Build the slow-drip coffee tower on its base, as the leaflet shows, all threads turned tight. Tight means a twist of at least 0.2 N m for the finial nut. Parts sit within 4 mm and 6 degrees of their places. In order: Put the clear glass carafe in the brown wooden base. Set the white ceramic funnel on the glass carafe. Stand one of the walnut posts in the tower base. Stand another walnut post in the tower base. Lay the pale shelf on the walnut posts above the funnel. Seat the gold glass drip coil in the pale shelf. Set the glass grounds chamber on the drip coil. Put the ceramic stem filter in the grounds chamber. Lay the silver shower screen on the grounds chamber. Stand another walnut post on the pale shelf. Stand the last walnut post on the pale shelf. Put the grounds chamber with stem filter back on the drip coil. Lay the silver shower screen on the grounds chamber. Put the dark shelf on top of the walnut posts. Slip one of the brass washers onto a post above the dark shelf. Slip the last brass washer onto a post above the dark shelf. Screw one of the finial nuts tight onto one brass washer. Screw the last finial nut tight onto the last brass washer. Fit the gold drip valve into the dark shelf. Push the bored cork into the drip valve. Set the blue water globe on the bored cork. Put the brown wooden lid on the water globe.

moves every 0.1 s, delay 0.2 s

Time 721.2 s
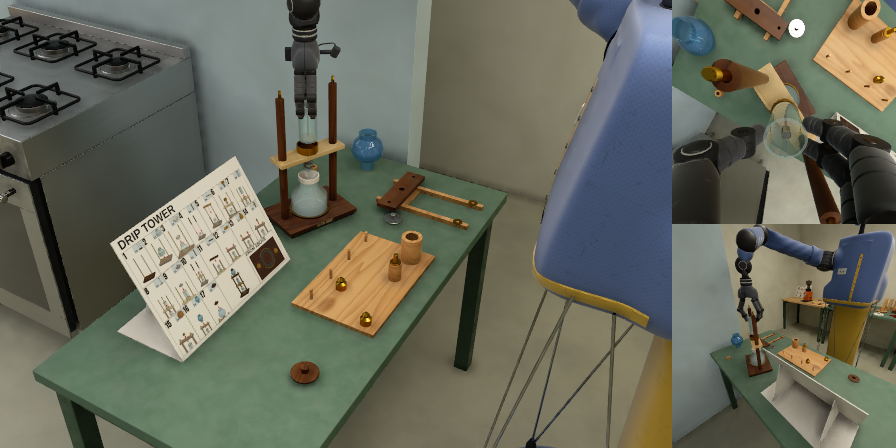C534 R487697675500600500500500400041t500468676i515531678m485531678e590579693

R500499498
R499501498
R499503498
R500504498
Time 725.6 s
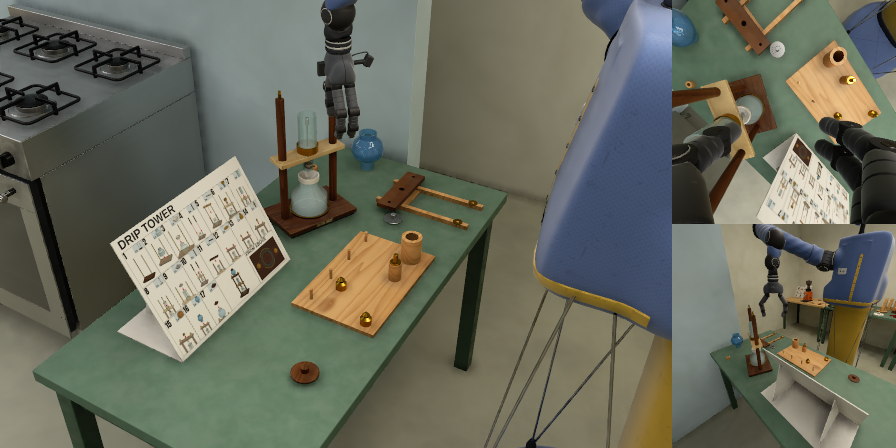C534 R509696645500600501531501405089t500437676i515550678m485548677e596571694

R527548497499484500500t500510499i500496494m500497495
R526549503500484500500t500511491e506530511
R525548509500485500500t500510490i500500499m500500499e509527511
R524547513500485500500t500503501i500498499m500498499e512528512
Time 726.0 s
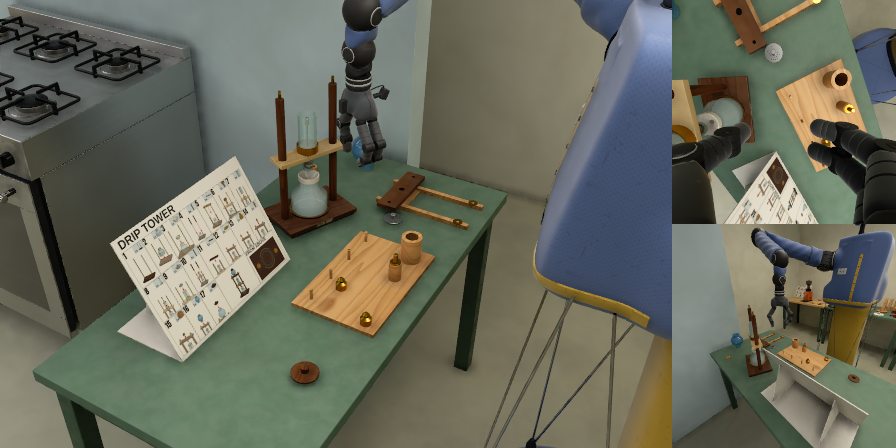C534 R520716641501600500552500415067t500449676i515539667m485539667e598583698

R524546518500485501500t500499500i500500499m500500499e522541517
R524545522500486501500t500502495i500501500m500501500e530551520
R525543526500487500500t500505496i500499500m500498500e534550519
R523540528500487500500t500502495i500501500m500501500e535546516
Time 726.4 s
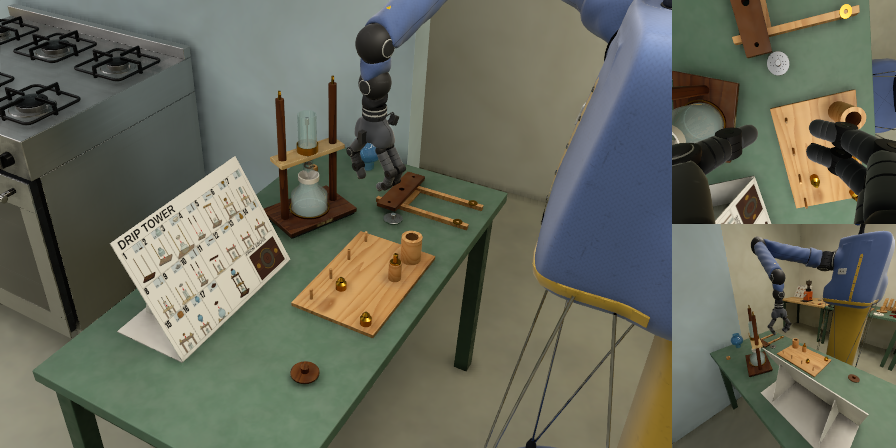C534 R530737647501600500570500429058t500457672i515537665m485537665e603596704

R522539529500488501500e532536512
R521539529500489501500m500501500e527526509
R516534523500492501500t500500498
R510528515500495501500e518528504
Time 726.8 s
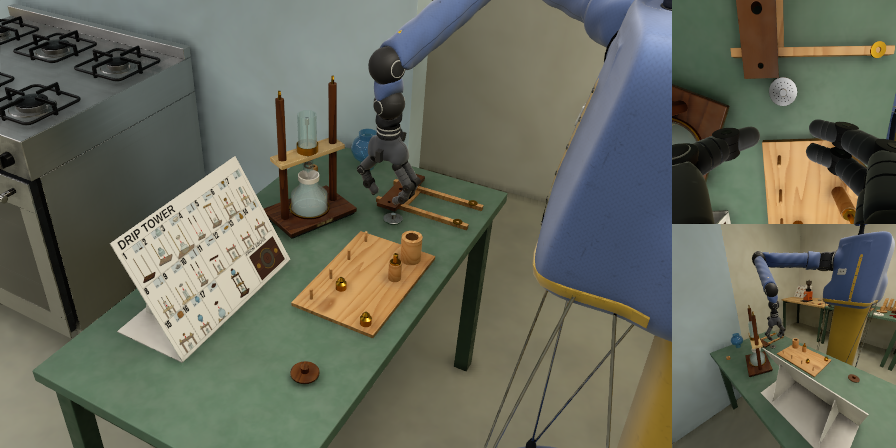C534 R540756660501600500582499443055t500460666i515538665m485538665e616615710

R506517506501497501500e514524503
hold
R500498499
R500498498500500500500
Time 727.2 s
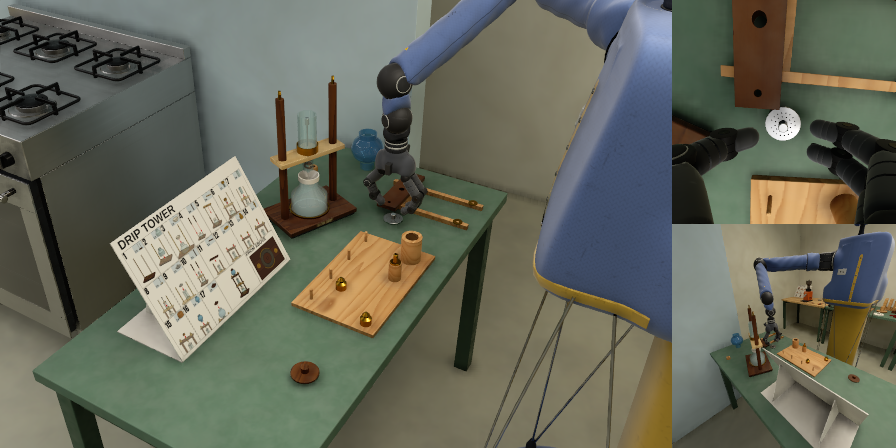C534 R545769667501600500587499451056t500460664i515538665m485538665e623624712

hold
hold
R499502499
R498505498
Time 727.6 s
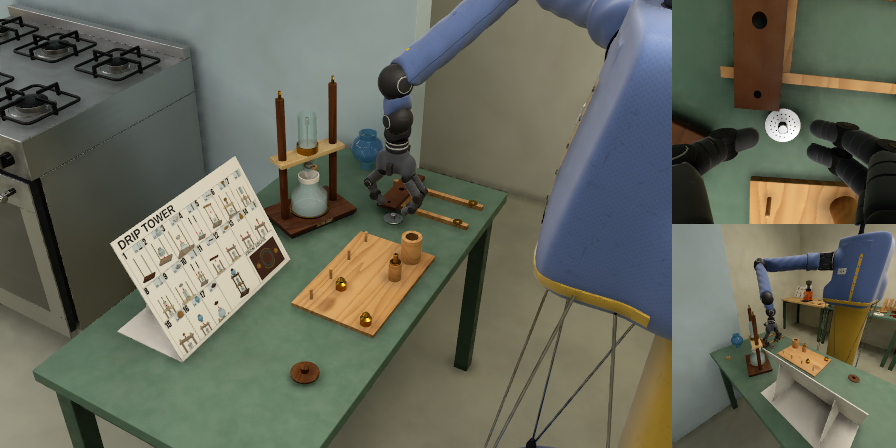C534 R545768667500600500587500451056t500460664i515538665m485538665e624624712

R499509497
R499513498
R500515499
R500513499
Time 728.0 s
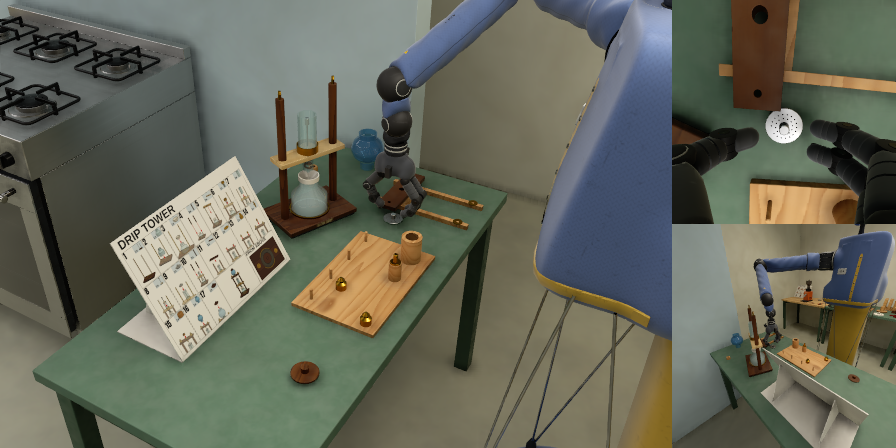C534 R545771667500600500587500451056t500460664i515538665m485538665e622626712

R501508499
hold
hold
hold
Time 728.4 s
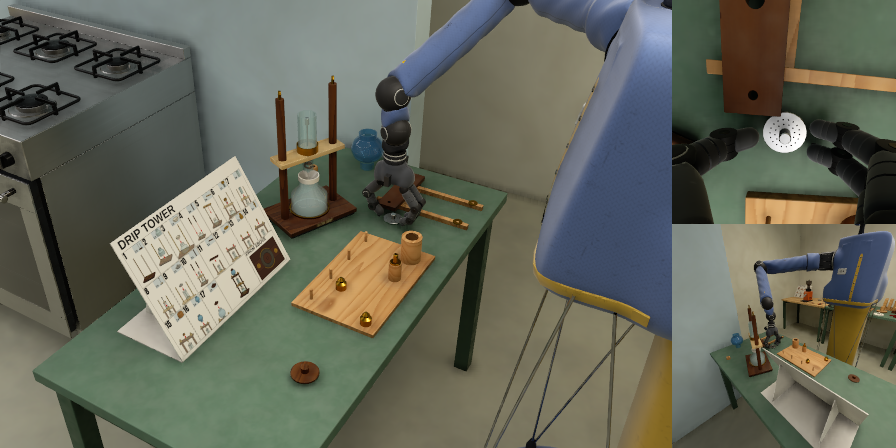C534 R544777667501600500587500451056t500460664i515538665m485538665e621629711

hold
R500500499
R500502499
R500503499
R500502499
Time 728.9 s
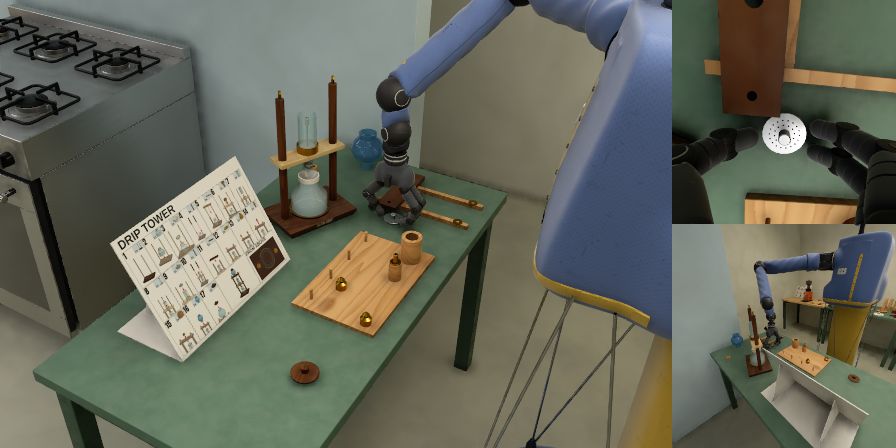C534 R544777667500600500587500451056t500460664i515538665m485538665e621630711

R500502498
R501498499
hold
R500498499
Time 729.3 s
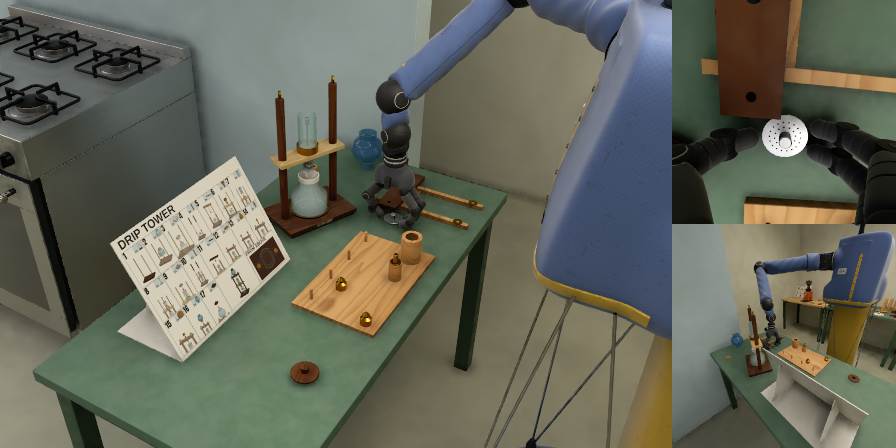C534 R544779667500600500587500451055t500461663i515538665m485538665e620631711

hold
hold
hold
Rt500503497i500495495m500495495
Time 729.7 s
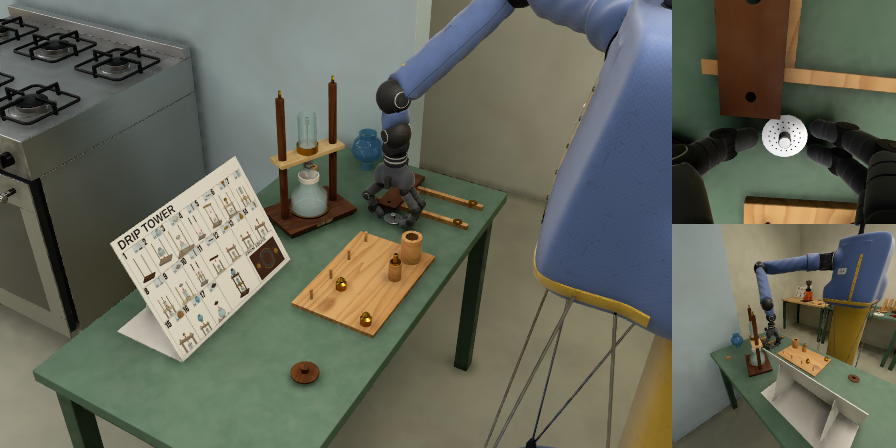C534 R544779667500600500587500451056t500460664i515538665m485538665e621630711

Rt500505495
Ri500495495
R500499498500500501500i500496498m500497498
Rt500501499i500494499m500495499
Rt500501500i500495500m500495500
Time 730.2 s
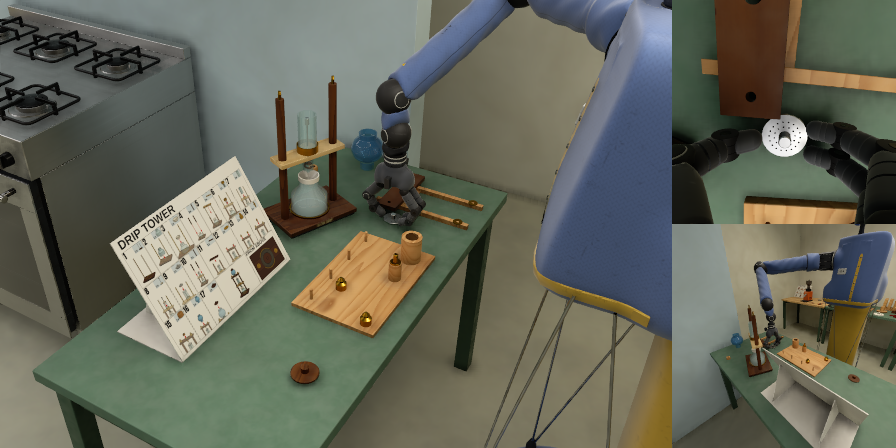C534 R544779667500600500587500451046t500465659i515533660m485533661e621630711

Rt500502500i500495500m500495500
Rt500498502i500501500m500495500
Rt500501500i500499499m500499499
Rt500503499i500498499m500498499
R501500500t500506498i500496498m500498498
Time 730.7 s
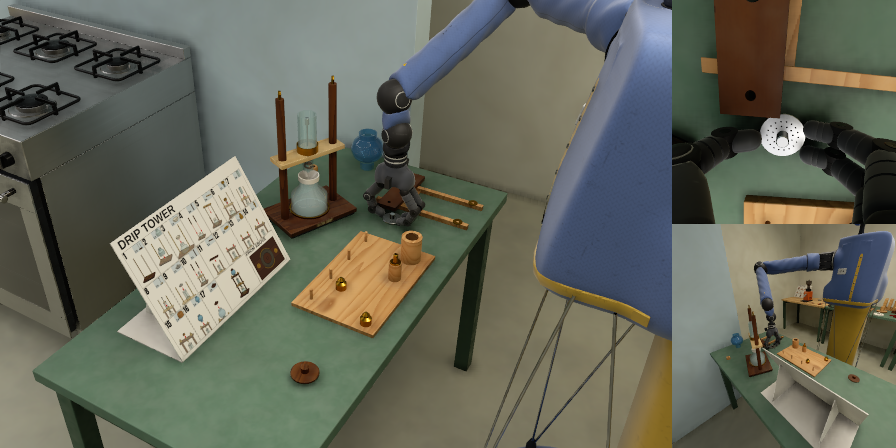C534 R544779667499600500587500451043t500464660i515530661m485529661e621631711

Ri500496499m500497499
Rt500505498
Rm500496499
hold
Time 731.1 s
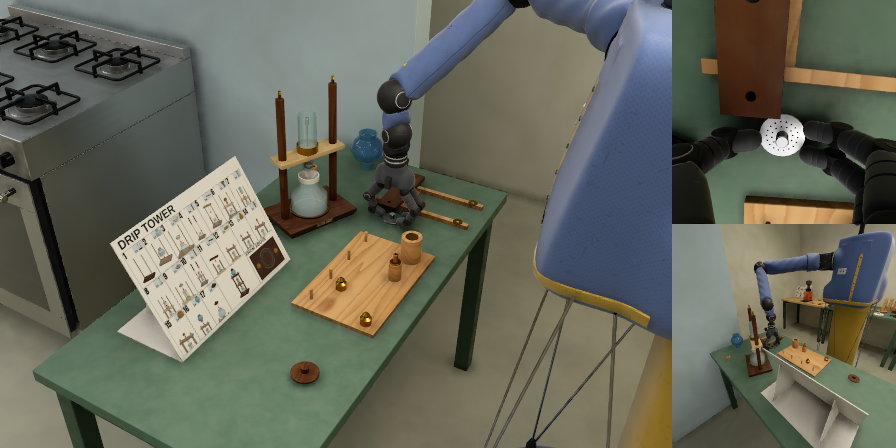C534 R544779667499600500587501451042t500464659i515530660m485529660e621631711

R500499498
R499498496
R498497494
R497496492
R496494491
R496486491
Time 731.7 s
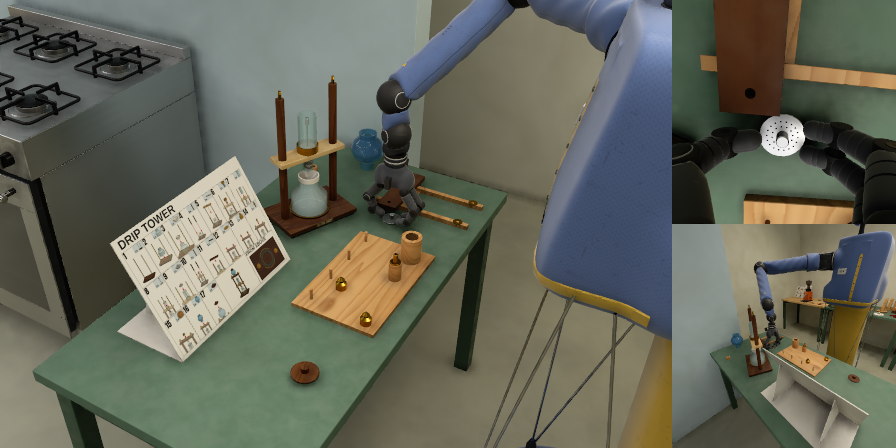C534 R544778666500600500587500451042t500464659i515530660m485529660e620631711

R495477491
R493465489
R490457487500502499500e494478500
R486451486500506499500e490477498
